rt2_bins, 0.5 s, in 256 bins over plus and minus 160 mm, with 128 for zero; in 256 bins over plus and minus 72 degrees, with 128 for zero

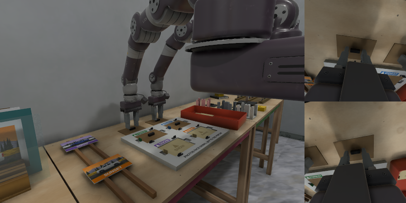R 561 -147 28, 0 0 -100, 0 -100 0, 40. L 562 31 28, -1 0 -100, -4 -100 0, 40. Base. Camera -60 475 300, 71 -67 -20, -69 -72 -3

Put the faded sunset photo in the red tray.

0 88 135 147 128 128 128 147 124 130 150 127 128 73 147 128 128 128
